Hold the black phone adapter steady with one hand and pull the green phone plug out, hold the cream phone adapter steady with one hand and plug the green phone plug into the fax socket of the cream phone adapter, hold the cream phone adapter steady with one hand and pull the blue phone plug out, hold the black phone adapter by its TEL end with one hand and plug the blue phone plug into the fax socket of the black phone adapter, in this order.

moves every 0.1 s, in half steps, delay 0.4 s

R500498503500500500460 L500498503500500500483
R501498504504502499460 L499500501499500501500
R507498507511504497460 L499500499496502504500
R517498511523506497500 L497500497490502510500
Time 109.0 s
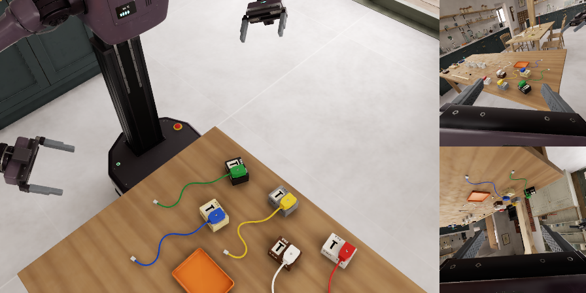C553 R403698382592539499506487599110e317671456 L530679485480523405410535527110e503682613

R526496517535508495463 L497500494486504517500
R531494519545510494500 L497502494485506521500
R533494521549512492500 L497502492485506521500
R534496522551512494500 L496502490482506521500
R534496522551510497500 L494504492482508521500
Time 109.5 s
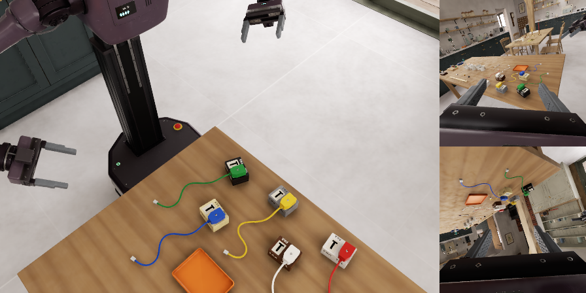C553 R405698384593537501509474596073e318672456 L529679484478517404409531527093e502683613

R536494524551508497500 L496504490485508521500
R536494524552506495500 L497502489485508521500
R536496524552504498500 L494502489486510520500
R536496524551502499500 L494504489486512520500
R536494524552500501500 L496504487486514520500
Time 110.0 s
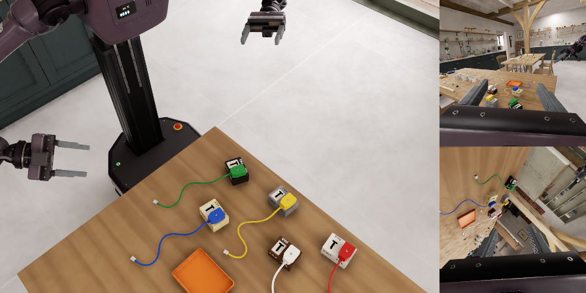C553 R415697389595530507516432572058e321678455 L528680481470496405406516529093e501689609

R537494525554498502500 L494504486487514519500
R537496525552498504500 L494504486489514517500
R536496527551496508500 L494504486490516516500
R537496528550494509500 L493506485492516514500
R540496528550494512500e519494469 L494506483492516514500
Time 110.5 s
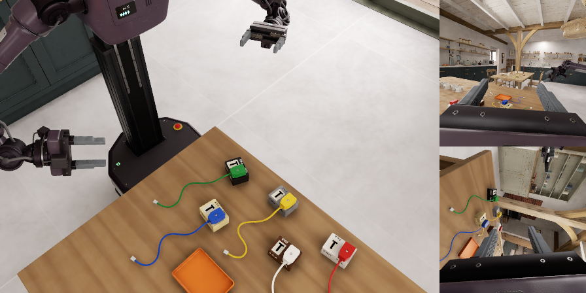C553 R425696395596523519517406529058e326682452 L527681477462477411408502539093e503695603

R540496528548492516500e518486464 L494506483492518514500
R537496528547490518500e526488462 L493506482494520511500
R540496528545490522500e531488460 L493508479494520509500
R541498529544490526500e529482459 L494508477496520507500
R540498531541492529500e529480459 L493510476497520506500
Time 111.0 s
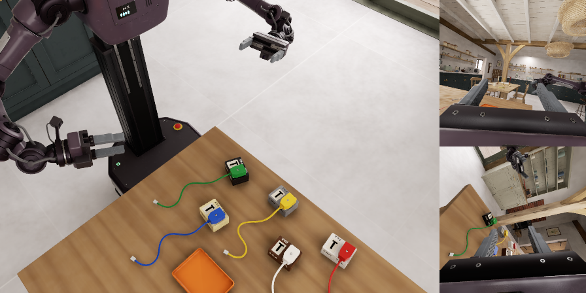C553 R436695402592519534526405481058e331684445 L525683472453463420415493553093e507699593

R540498531539492532500e536480457 L491508475499520504500
R541500532537492536500e543478456 L488510475500520500500
R541500529532494539500e548478457 L488510472501520499500
R541500529529498542500e549480458 L490510470503520497500
R543502531526500545500e552480461 L490512468504520493500
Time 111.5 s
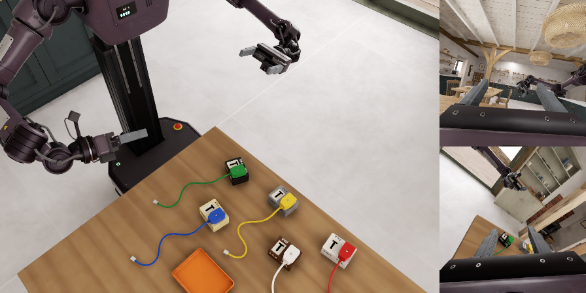C553 R448695410584522550549430449058e339679434 L524685465442455432428489569093e516698581

R544502529520502548500e558478464 L490512468504520490500
R541502526516506549500e556472465 L490512468506518489500
R541502526512512548500e552472470 L488514466507516484500
R541502526508516547500e551472474 L488514466508516483500
R541502524505520547500e555470475 L487514465507516482500
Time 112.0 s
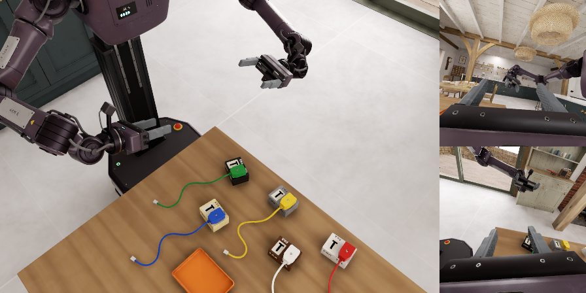C553 R460696417570537561571472435058e351674423 L521689456428459444443490581093e528690566

R540502522502524547500e556466477 L488516463508514480500
R540504522498528542500e554464480 L490514462507512479500
R538502521495532540500e551458483 L488514463508510477500
R538502518492536537500e549456487 L487514465508508474500
R537500517492540534500e552454490 L490516465508508474500
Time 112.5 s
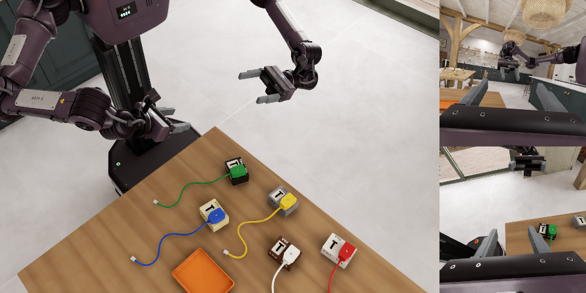C553 R472697423556560557565511424058e364666415 L518693446415474455455492589093e536676548

R536500515490542530500e555456492 L491514463508508474500
R534502514488542524500e557454494 L491514463507506473500
R534502514486544520500 L491514463507504473500
R534498514485546519500e561442504 L493514465507504473500
R533498512486548514500e565430511 L491514466507504473500
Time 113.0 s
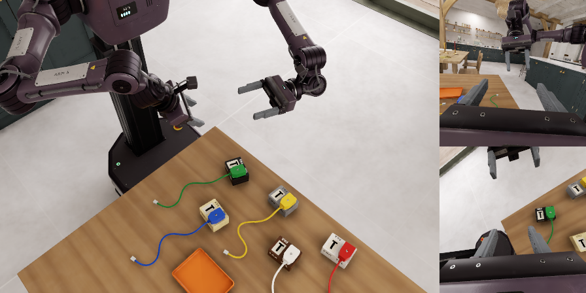C553 R484698428546582535529524407058e378654411 L516698435407497462462494593093e536664531

R531496511483550509500e565436516 L491512466507502473500
R530498512483548506500e568442522 L493512465505502472500
R528498511484546504500e570452526 L493512468504502473500
R521498507487538502500e563464528 L494508475504500479500
R514498506492526500500e543474522 L496506484503500486500
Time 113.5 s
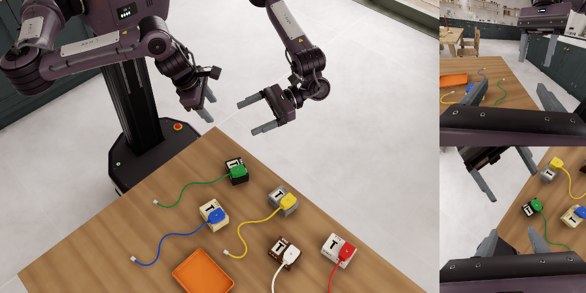C553 R494698431539592505483512402058e393639412 L515702424408523467466497594093e531656518

R507496504494514500500e526486514 L497502494503500491500
Re511496506 L496498499
hold
hold
hold
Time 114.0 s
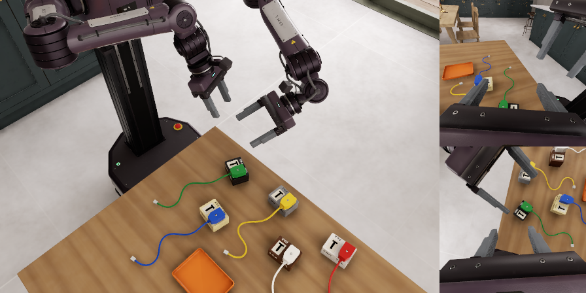C553 R500698433534592481450500413058e408627418 L514705417414541470467500594093e525651508

L497498506
hold
R496498504
hold
hold
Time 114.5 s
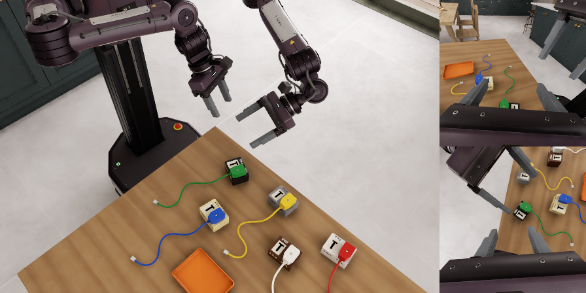C553 R500698433534592480450500414058e410626419 L514705416415542470467500594093e524650508

hold
R499502501 L496502504
R499514501e503516500 L496512504e491522492
R499528501e503532500 L497528503e491538492
R497538500e503542500 L497538503e491548492
R497548500e503548500 L497548503e490554490
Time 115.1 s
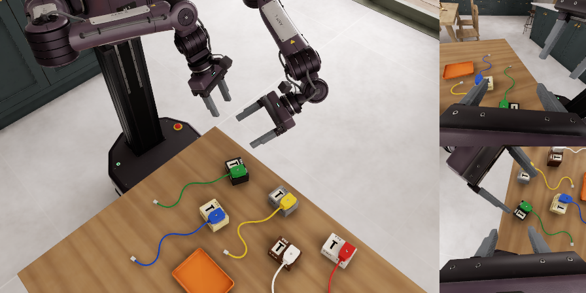C553 R500698433534592480450500414058e409626419 L514705416415542470467500594093e525650508

R497550503e503550500 L496550504e490556490
R497546503e503548500 L496546504e491552492
R499538501e503544500 L496536504e493546493
R499538501e503544500 L496538504e493546493
R499536501e503540500 L497534503e493546493
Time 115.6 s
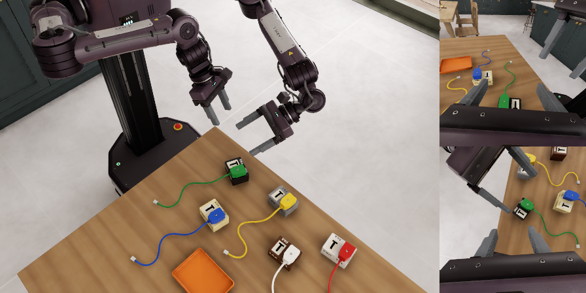C553 R500709433534592480450500414058e410634419 L514716416415542470467500594093e524659508

R499536501e501540501 L497536503e493546493
R499540501e503544500 L497538503e491548492
R499540501e503544500 L496540504e491548492
R497536500e503542500 L496538504e493546493
R497528500e501536501 L496530504e494540494
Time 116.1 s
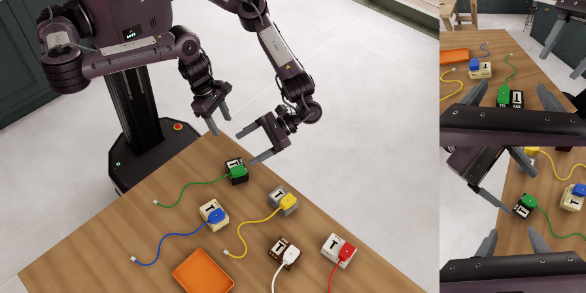C553 R500720433534592480450500414058e410646418 L514727416415542470467500594093e524671508

R497518503e501528501 L497516503e496532496
L497502503e496516493
hold
L496498504
hold
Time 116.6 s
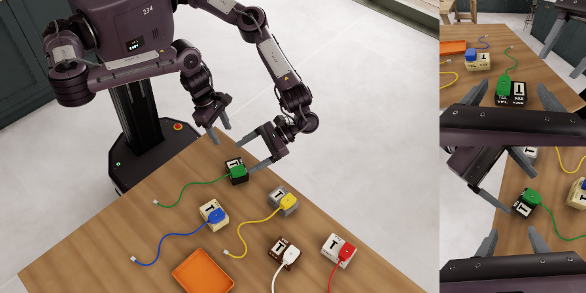C553 R500730433534592480450500414058e410657419 L514738416415542470467500594093e524681508

hold
L494512503
L493526501
L490540502
L486550500
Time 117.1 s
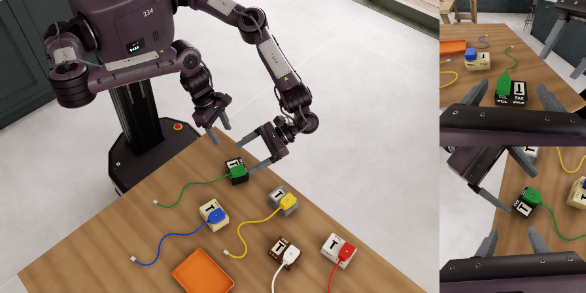C553 R500731433534592480450500414058e409658419 L514738416415542470467500594093e524683508

L480546497
L480532497
L482518499
L487508502
L492502503
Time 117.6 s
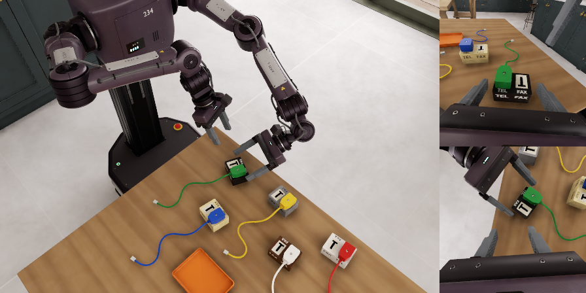C553 R500731433534592480450500414058e409658419 L512748416414542470467500594093e522688506

hold
hold
L496498504500500500460
L496498504500500500460
L496498504500500500460
hold
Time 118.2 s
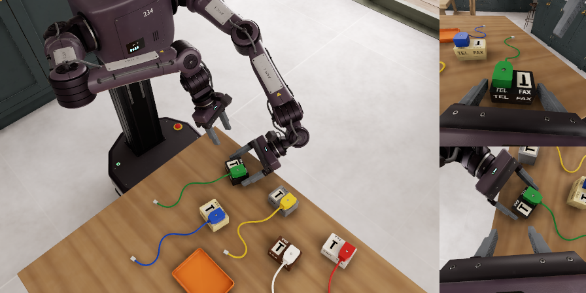C553 R500731433534592480450500414058e409658419 L510752415415542470467500594093e520692504

L496498504499500499460
L497498503499500499460
L499498504500498500490
L497498506500498500490
L496498504500500500490
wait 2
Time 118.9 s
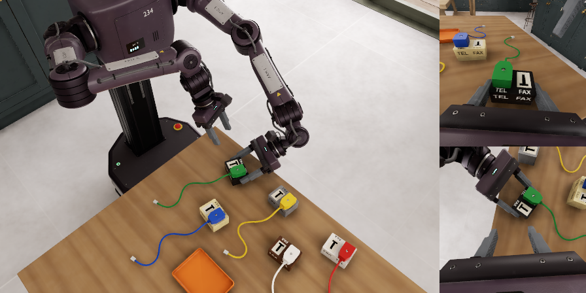C553 R500731433534592480450500414058e409658419 L509752414415542470467500594074e520692504

hold
hold
hold
hold
L496496507
hold
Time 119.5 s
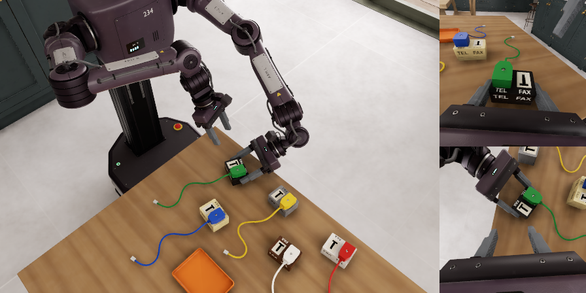C553 R500731433534592480450500414058e409658419 L509752415415542470466500594074e520692505

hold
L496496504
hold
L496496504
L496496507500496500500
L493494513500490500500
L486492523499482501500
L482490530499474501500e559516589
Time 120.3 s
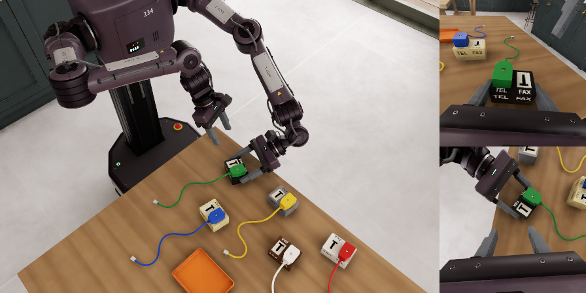C553 R500731433534592480450500414058e409658419 L509752415415542470466500594074e521691506

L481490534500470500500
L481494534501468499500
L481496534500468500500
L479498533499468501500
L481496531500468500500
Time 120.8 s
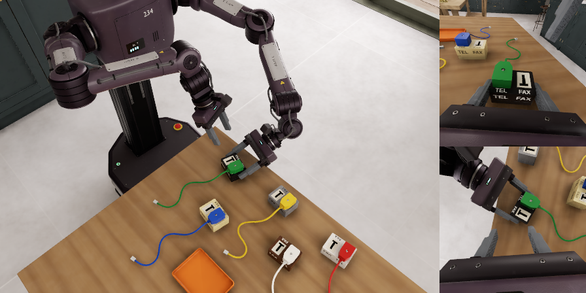C553 R500731433534592480450500414058e409658419 L507751419419542458454500589075e532691520

L481498531500468500500
R500506497 L481500531499470501500
R507518493 L482504530499472501500
R511524491 L486506523500478500500
R511524489 L490510516501486499500
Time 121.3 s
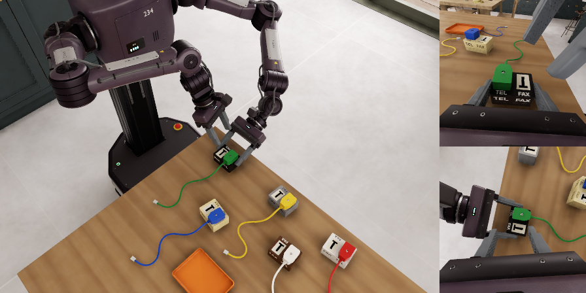C553 R500731433534592480450500414058e409658419 L502750428437543435429500570074e539700548

R507518493 L492512509501492499500
R501508496501502499500
hold
R497498500500500500500
hold
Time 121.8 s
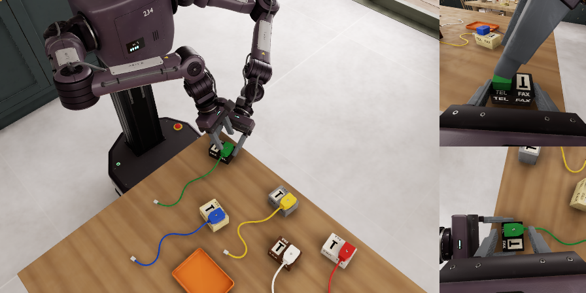C553 R502735431533592480450500414058e411661419 L499750434453542422414500551074e539703562

hold
hold
hold
R496498499
hold
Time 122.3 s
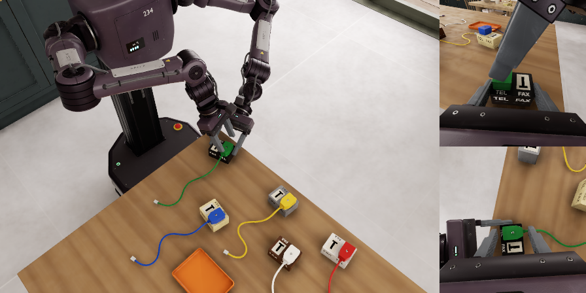C553 R503737431533592480449500414058e412662419 L498750434455542421413500550074e539703563

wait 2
R499506501
R499516501500498500500
R499526501
R497530500
R497524500
R497514500
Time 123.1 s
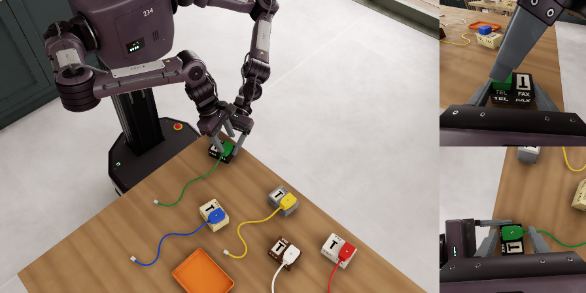C553 R503738431534592480449500414058e412662419 L498750435455542421413500550074e539703563

R497506500
hold
hold
R499498499500500500460
R500498500500500500460
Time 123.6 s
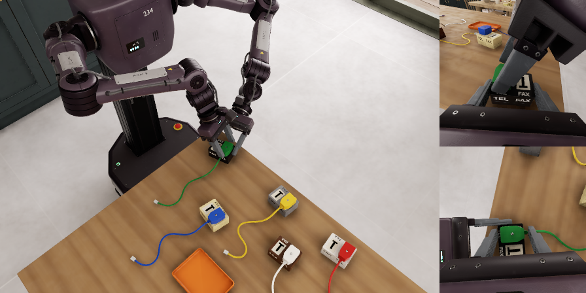C553 R503744431534592481450500413058e412666418 L498750435455542421413500550074e539703563

R499498501500500500460
hold
R499498504501498499490
R497500500500500500490
R497500500500500500490
R497500500500500500490
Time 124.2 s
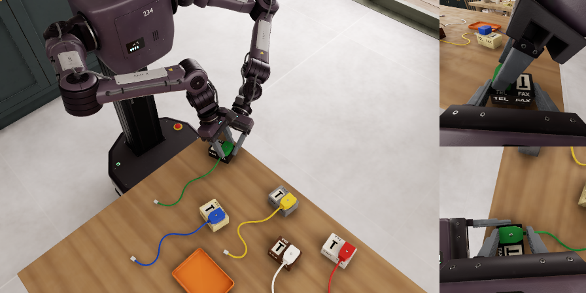C553 R503744431533592480450500413044e412666418 L498750435455542421413500550074e539703563

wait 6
R499498499 L497514503
L497518503
R499494499 L497520503
R499490499 L497522503
R499484499
R499478499
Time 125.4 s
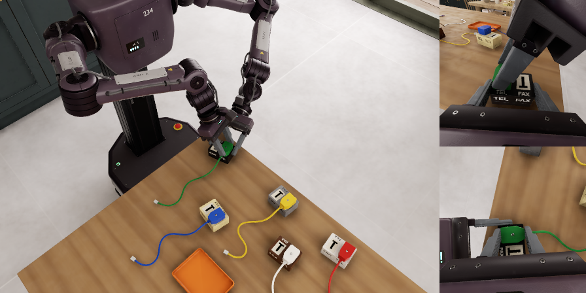C553 R503744431533592481450500413044e412666418 L498750435455542421413500550074e539703563

R499472499 L497520503
R497472500e497482503 L499516504
R497476500 L497514503
R499478501 L497512503
R499486501
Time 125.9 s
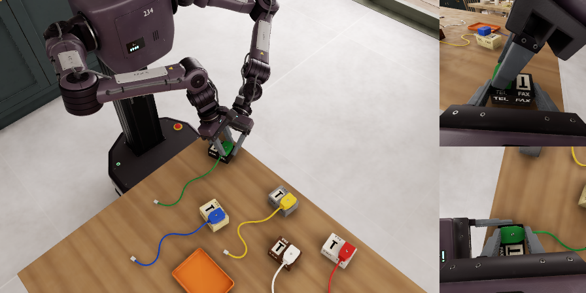C553 R503742431533592481450499413044e412665418 L498750434454541421413500550074e539703563

R497494500
hold
hold
hold
R499494501 L497512503501502499518
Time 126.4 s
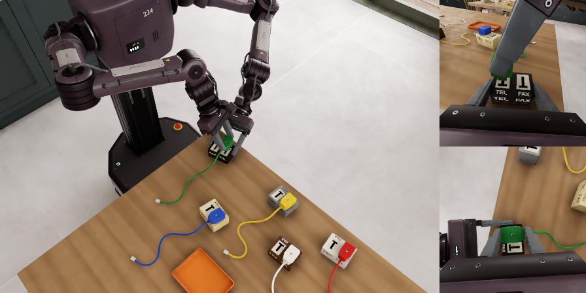C553 R503736431533592480450500413044e412661419 L498750434455542421413500550074e539703563

R499490501
R497488500
R497488500
R497486500
R496488501
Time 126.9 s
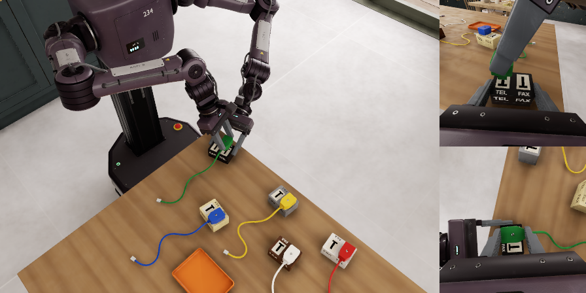C553 R503736431533592480450500413044e412661419 L498750434455541421413500550074e539703563

R496488501
R497488500 L499496501
R496486501 L500484503
R494482503 L500468506
R489474500e493474504 L501448507500498500500
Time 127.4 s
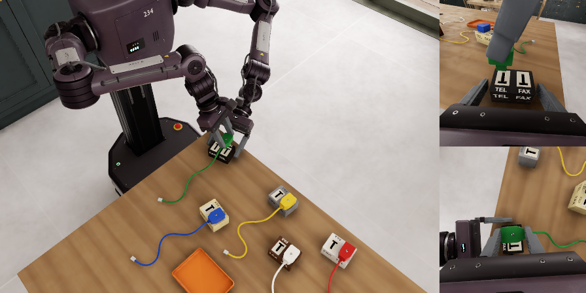C553 R503732431533592481450500413044e411660419 L498752435454542422414500551092e539704563

R482468493500502500500e486462506 L503434503501494501481
R470474471500506500500e469478495 L497446480506484500500
R457488444500508500500e456498485 L490468456510472498500
R447498423501512499500e443504481 L482484438513464498500
R444502414501514499500 L481494431514458500500
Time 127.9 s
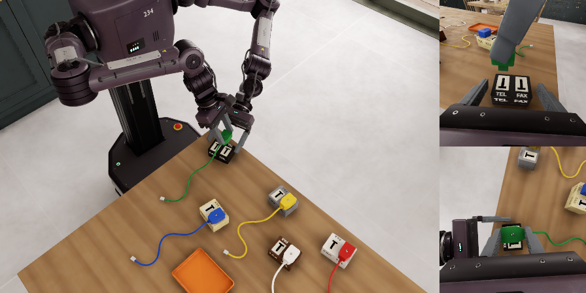C553 R502728431533592480450500413044e410656420 L499745436455542421413500550092e540701565

R443502413500512500500 L481496431514456500500
R441502414499514501500 L481498434514458500500
R441500414499514501500 L481496434514458500500
R444500414500514500500e453510493 L481496434514456500500
R444502414500514500500e459508496 L481494434514456500500
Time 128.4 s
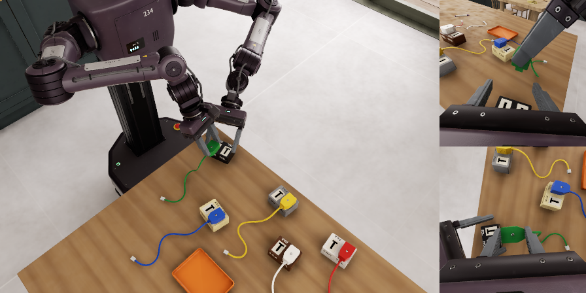C553 R491725415532592478443501418044e396654416 L496737423477550416403496525073e540701552

R443502416500514500500e463508498 L481494437514458500500
R443502416500514500500e467508499 L480496438514458500500
R444502417497514500500e473510499 L481496439514458500500
R451506424497512500500e482510499 L481502445513462498500
R458512437500510500500 L484508456511466500500
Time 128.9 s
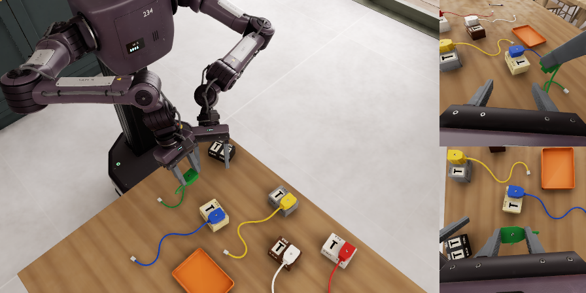C553 R475726390529592474433500426044e382657413 L492736404510561421402495483073e530703522

R474516463500506500500 L490516476507478501500
R489516486 L497516492503490500500
R499506499 L503510503
hold
R500498503
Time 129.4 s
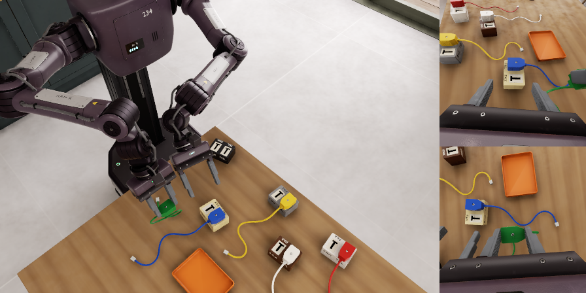C553 R460728368526592471424501435044e374660413 L486737387537570439414500448073e504700495

hold
L499498501
hold
R503498506
R503498508
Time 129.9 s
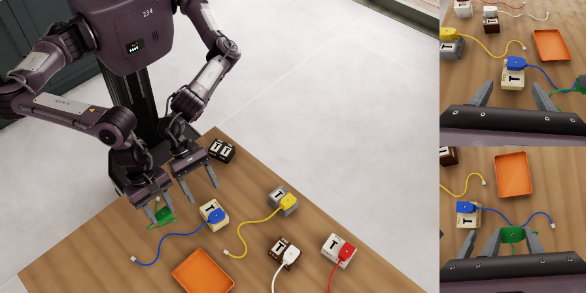C553 R459730366525592471424500435044e373661413 L486739386539571441417500444073e501700493

hold
hold
L501510501
L503524500
L504538496
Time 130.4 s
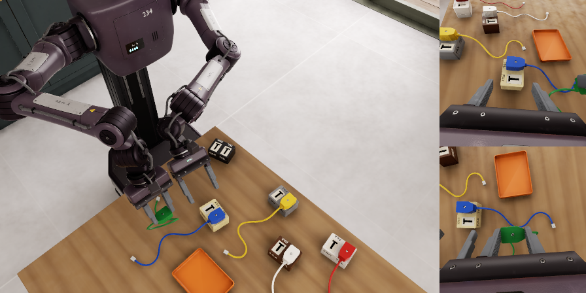C553 R459730366525592471424500435044e373661413 L486739386539571441417500444073e501699493

L507544493
L508538491
L510526490
L507516493
L504508496
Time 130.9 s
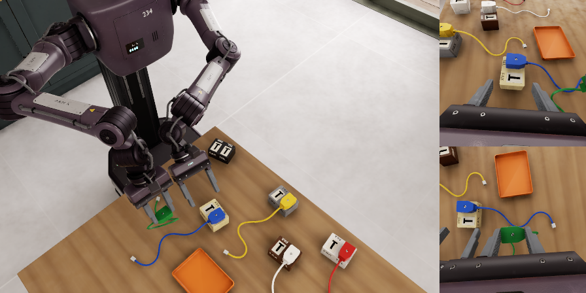C553 R459730366525592471424500435044e373661413 L486744385539571441417500444073e501700494

hold
L501498501
L501498504500500500460
L501498504500500500460
L500498503500500500460
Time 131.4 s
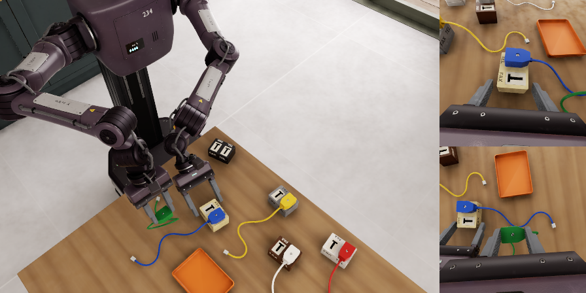C553 R459730366525592471424500435044e373661413 L488752382539571441417500445073e499700493

hold
L499498504500500500460
L499498504500500500490
L501498504500500500490
L501498504500500500490
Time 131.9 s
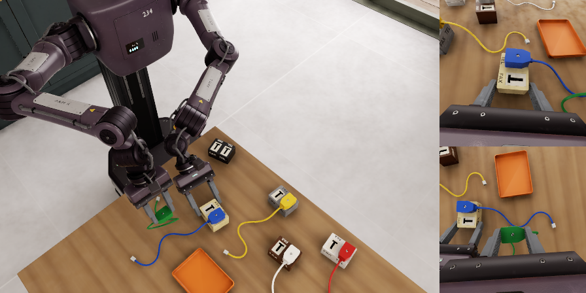C553 R459730366525592471424500435044e373661413 L489752382539571442417500444055e499700493

hold
L500498503
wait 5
L503498503
hold
hold
hold
L503494514500498500500
L507490527500494500500
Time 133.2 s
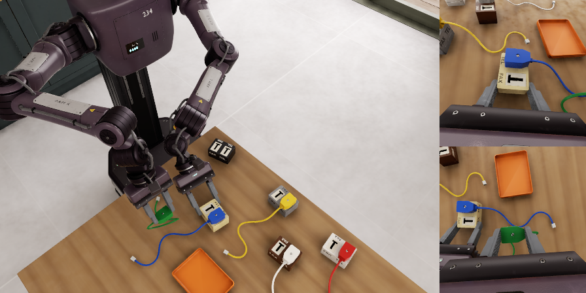C553 R459730366525592471424500435044e373661413 L489752382539571442417500444054e499700493

L515490542497492500500
L518492556499490499500
L519498555500488500500
L515504545500490500500
L507508530500494500500
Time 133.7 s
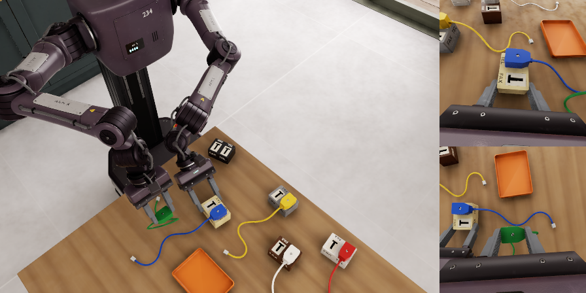C553 R459730366525592471424500435044e373661413 L490751385541571442418500442054e501701494

L503508517500496500519
hold
hold
hold
hold
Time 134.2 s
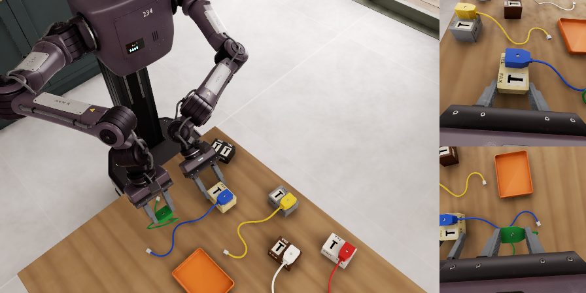C553 R459730366525592471424500435044e373661413 L494752396545570445423500436054e507707500

hold
L499496504
L496484510
L490468516
L486446517
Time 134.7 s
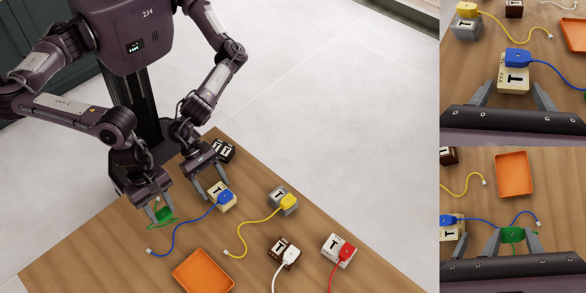C553 R459730366525592471424500435044e373661413 L494752397546570446423500436073e507708501

L487432516500502500520e477518495
L493440510497512500500
L503460503494524500500
L510478496492536500500
L513492493490546502500
